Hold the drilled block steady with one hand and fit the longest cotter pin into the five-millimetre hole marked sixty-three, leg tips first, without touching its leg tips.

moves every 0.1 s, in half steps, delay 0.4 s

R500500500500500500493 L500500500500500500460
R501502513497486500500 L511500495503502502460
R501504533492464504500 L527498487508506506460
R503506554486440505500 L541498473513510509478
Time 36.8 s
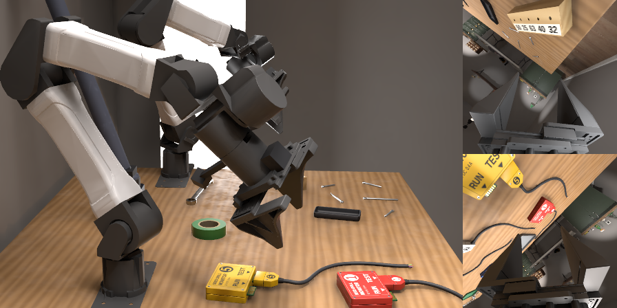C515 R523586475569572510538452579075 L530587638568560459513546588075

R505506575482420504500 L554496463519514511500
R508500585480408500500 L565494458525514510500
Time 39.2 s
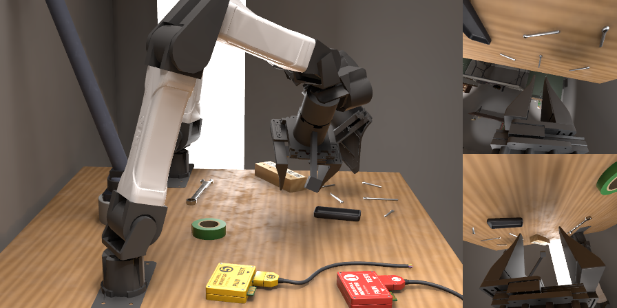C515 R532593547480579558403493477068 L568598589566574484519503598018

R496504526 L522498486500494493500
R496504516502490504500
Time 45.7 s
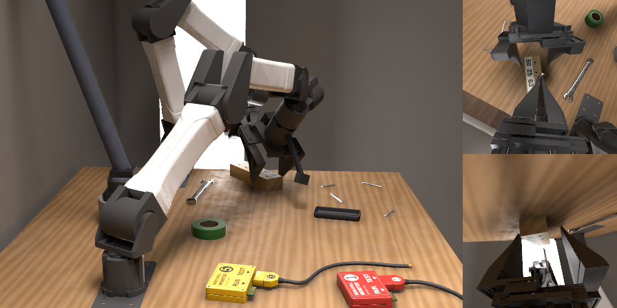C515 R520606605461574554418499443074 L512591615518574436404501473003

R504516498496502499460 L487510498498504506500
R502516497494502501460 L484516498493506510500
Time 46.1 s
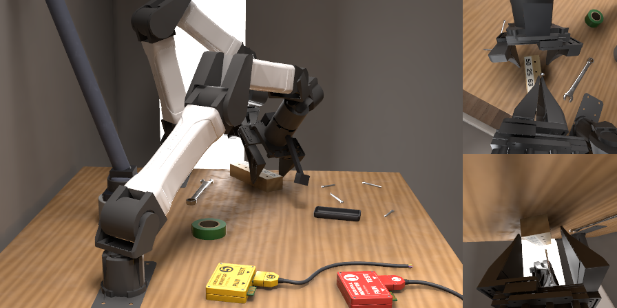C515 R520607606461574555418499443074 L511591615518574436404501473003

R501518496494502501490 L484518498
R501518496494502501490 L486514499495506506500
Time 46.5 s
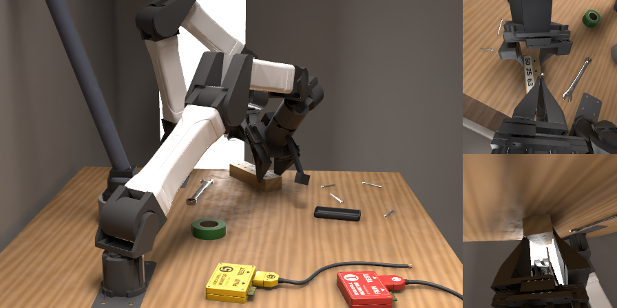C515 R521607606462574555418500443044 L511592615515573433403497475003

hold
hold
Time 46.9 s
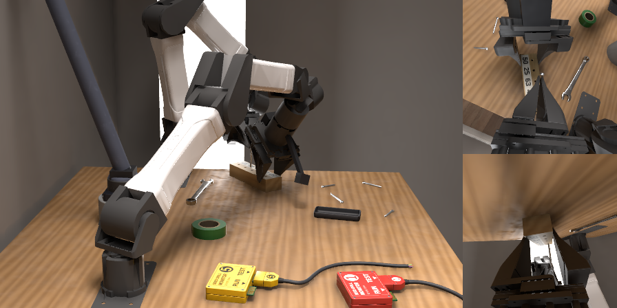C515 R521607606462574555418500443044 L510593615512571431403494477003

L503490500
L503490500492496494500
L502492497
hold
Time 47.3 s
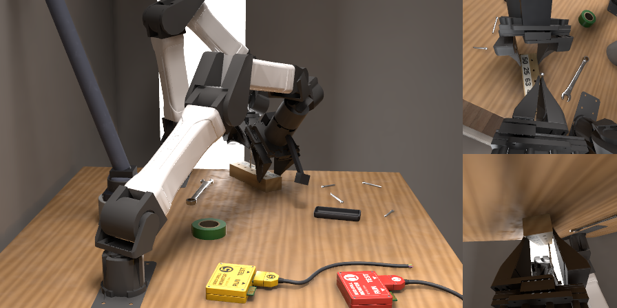C515 R521607606462574555418500443044 L510593615512571431403494477003

hold
hold
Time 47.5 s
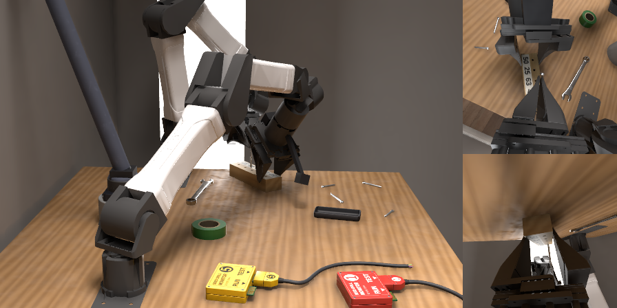C515 R521607606462574555418500443044 L510593616513571431403495476003

L504504498497496498500
L507510500498494496500
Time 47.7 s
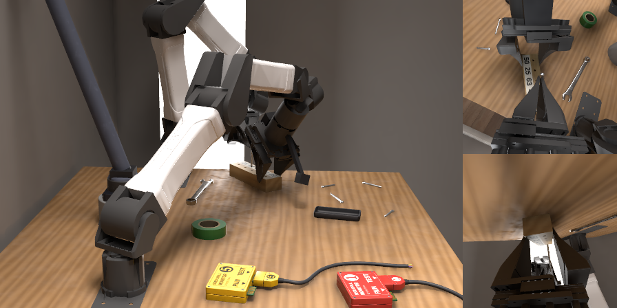C515 R521607606462574555418500443044 L510593616514571431403496476003

L509516501
L509520501500492497500
L509520501500492497500
L507518500
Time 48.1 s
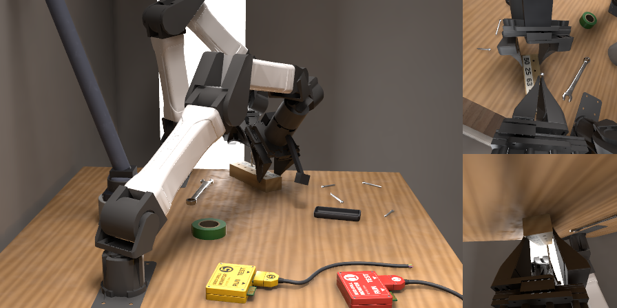C515 R521607606462574555418500443044 L510593616514570430403496476003

L506514499
L506508499
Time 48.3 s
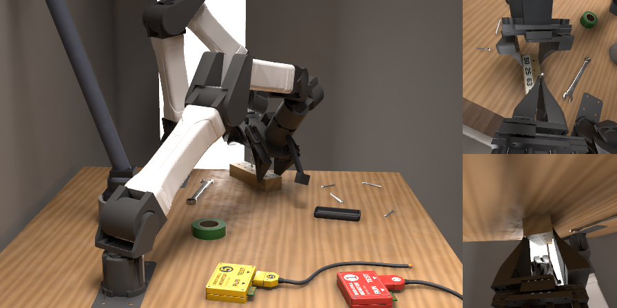C515 R521607606462574555418500443044 L510594616515570431403497476003

hold
hold
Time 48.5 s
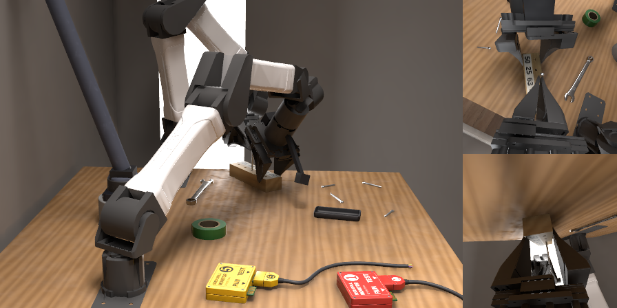C515 R521607606462574555418500443044 L511595616516571431403498475003

hold
L503512500500498500500
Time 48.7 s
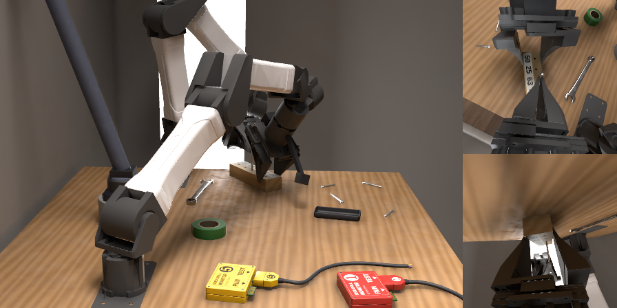C515 R521607606462574555418500443044 L511596616516571432403498474003

L500524500504500501500
L500530500507502500500
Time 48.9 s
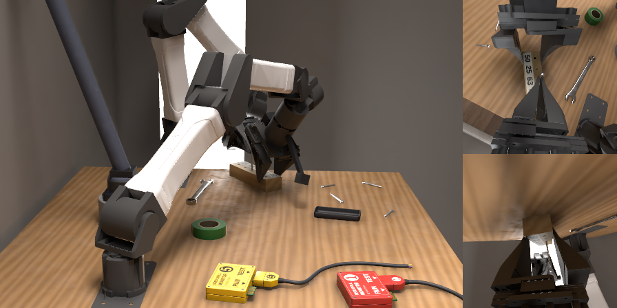C515 R521607606462574555418500443044 L511597616517571432403498474003

L500532500
L499530502509502501500
L497528500
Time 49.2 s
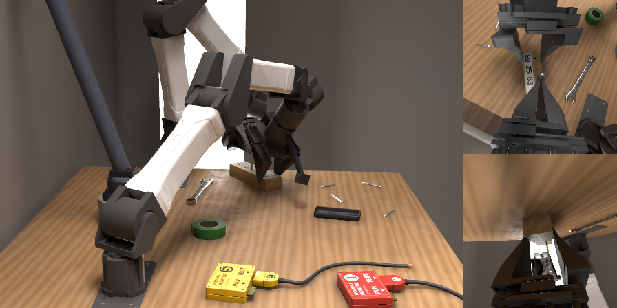C515 R521607606462574555418500443044 L511597616517571432403498474003

hold
L497520500505500504500
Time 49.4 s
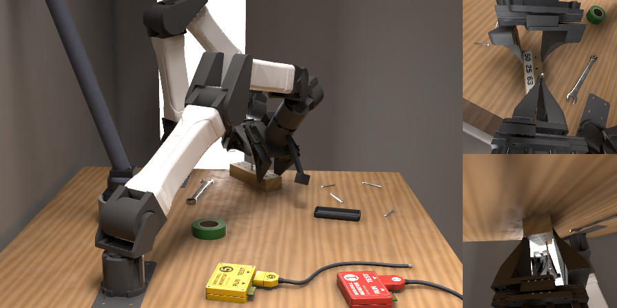C515 R521607606462574555418500443044 L510598615517572432403498474003

hold
hold
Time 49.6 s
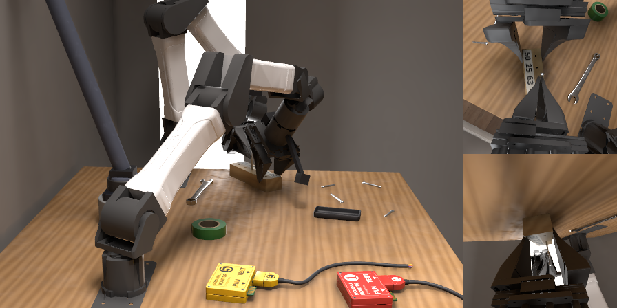C515 R521607606462574555418500443044 L510600615516573433403499475003

R500500500500500500500
hold
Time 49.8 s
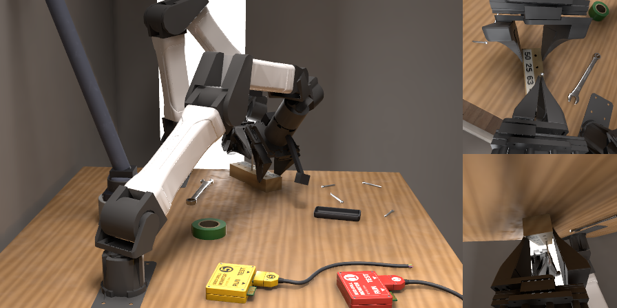C515 R521607606462574555418500443044 L511600615517573433403498474003

hold
hold
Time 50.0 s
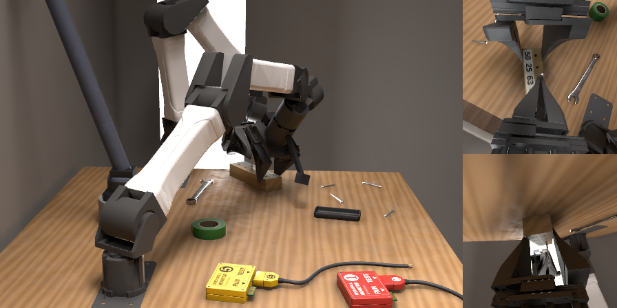C515 R521607606462574555418500443044 L511600615517573433403498474003

R500500500500500500526 L496518499506502502521
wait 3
L496508502
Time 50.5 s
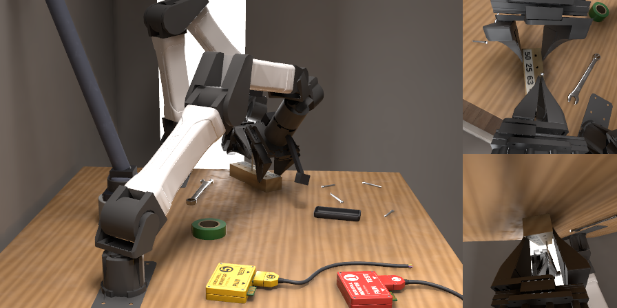C515 R521607606462574555418500443044 L511600615517573433403498474005

R505476486499500502500 L487492518502502504500
R515446469502498501500 L474468540503504507500
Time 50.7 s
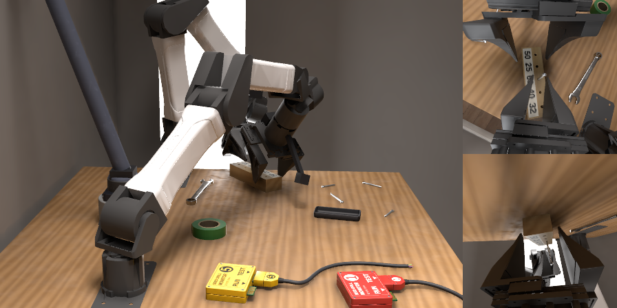C515 R521606606462574555418500443070 L510601615516573434403499474024

R523420448 L466440564512494514500
R535398431 L464416580526480522500
R545384427508500499500 L465408576541474522500
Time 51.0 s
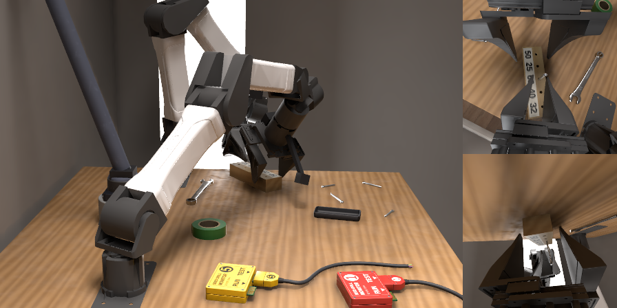C515 R521606606462574555418500443070 L511601615517574434403499474024

R490510517501500498500 L517504507503496492500
hold
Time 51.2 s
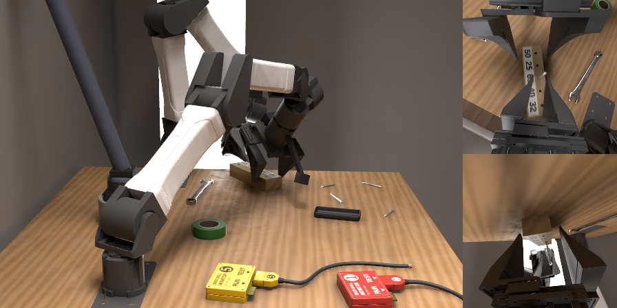C515 R521606606462574555418499443070 L510601616517574434403499474024

hold
hold
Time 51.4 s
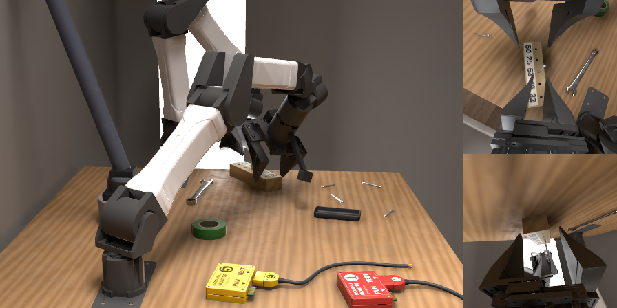C515 R523604601461575553418497443070 L508598619514574435404495474024

R488540513
R511518495499504502500 L514488505500498497500
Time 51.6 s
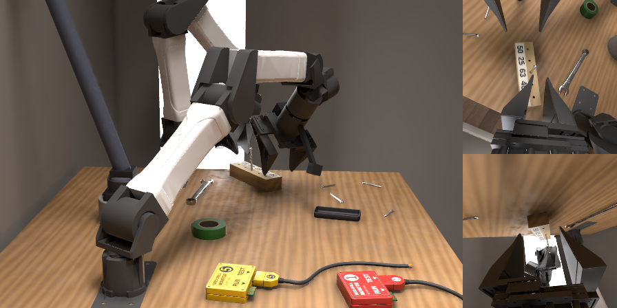C515 R527598597462575555417498445070 L505597618510574433403491476024

R521490485503502500500 L515464503497504500500
R527470473504502501500 L521440505496510502500
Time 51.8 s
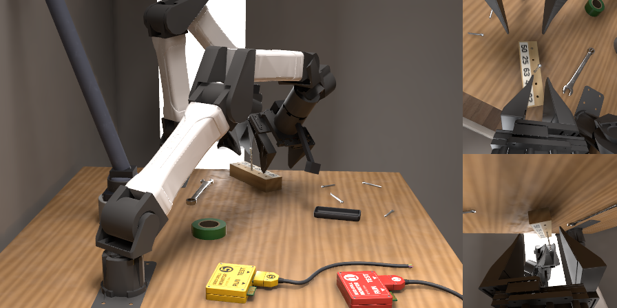C515 R525599600462574555417500444070 L507598619513575435403494475024

R533456465 L533422509496516502500
R530446458 L541422508496522502500
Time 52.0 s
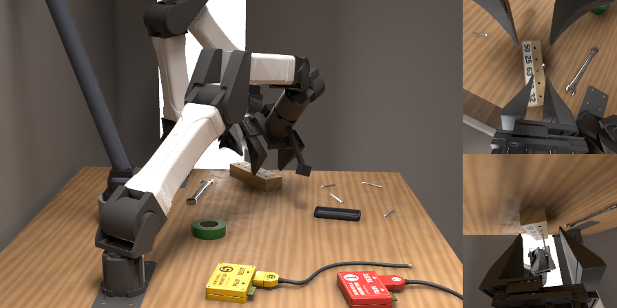C515 R520602604460574554419499441070 L508599619515575436404497474024

R525438459 L542430500495524504500
R519430467 L544440497496524505500
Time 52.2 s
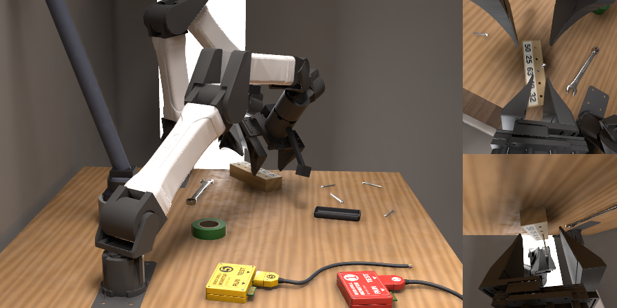C515 R521602604461574554419499442070 L509599619515575436403497474024

R515426476511496495500 L546450498498522503500
R513428485 L539462501499518502500
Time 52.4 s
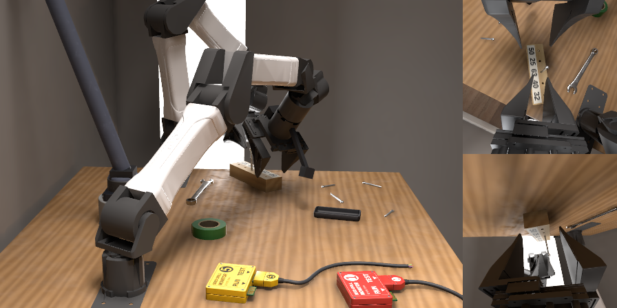C515 R523602603461574555418499443070 L511595621514576436403498476024

R507438490511498495500 L523476499
L508488499498508503500
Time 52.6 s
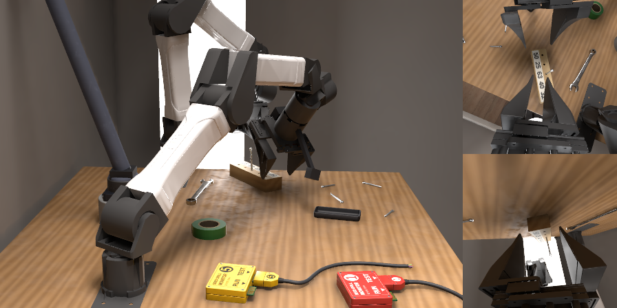C515 R526602598461575554417497444070 L516588622511576436402499482024

R502456497510498497500 L498494496
hold
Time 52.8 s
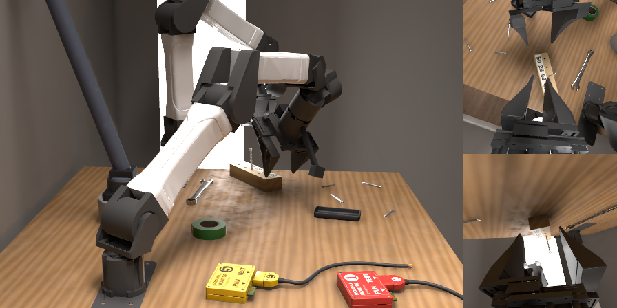C515 R527600596461575554417497444070 L519585622508576435401499487024

hold
hold
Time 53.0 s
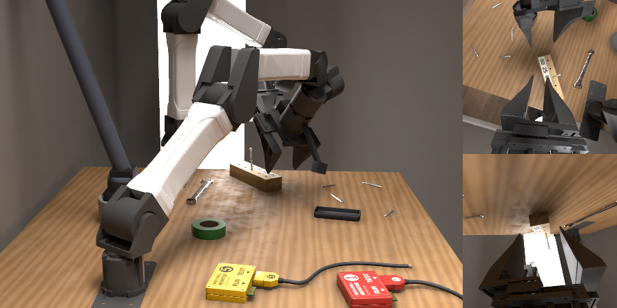C515 R528597595461574554418499443070 L523582623506576435400500491024

hold
hold
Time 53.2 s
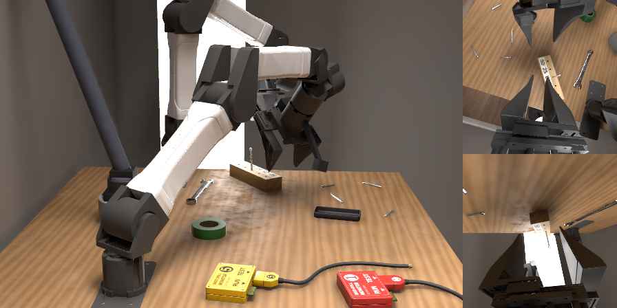C515 R528596595462574555418499443070 L523582622505576435400499492024

hold
hold
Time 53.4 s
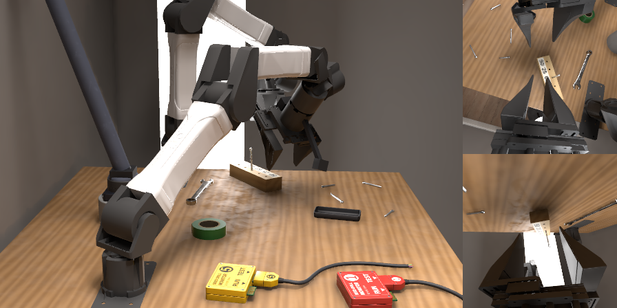C515 R528596595462574555418500443070 L523582622504575434400499492024

hold
hold
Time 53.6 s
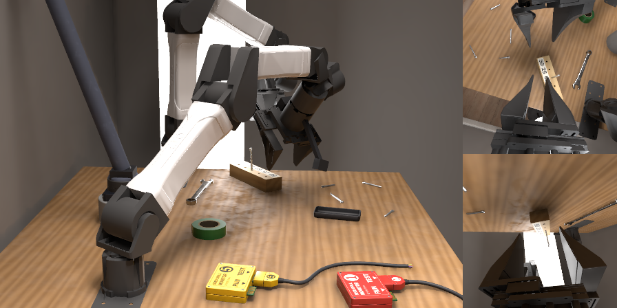C515 R528596595462574555418500443070 L522582622504575434400499492024

hold
hold
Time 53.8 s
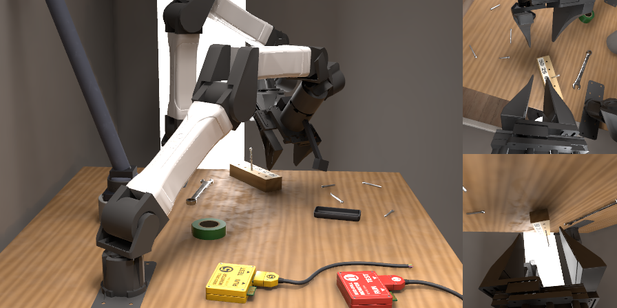C515 R528596595462574555418500443070 L522582622504575434400499492024

hold
hold
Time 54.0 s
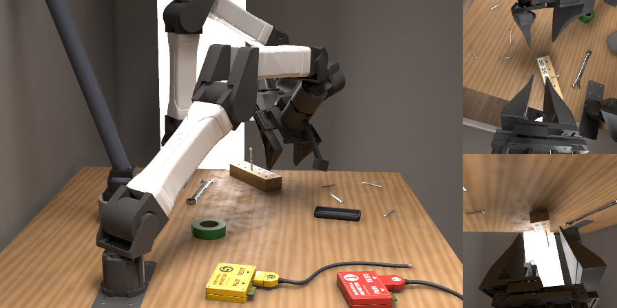C515 R528596595462574555418500443070 L522582622504575434400499492024

done
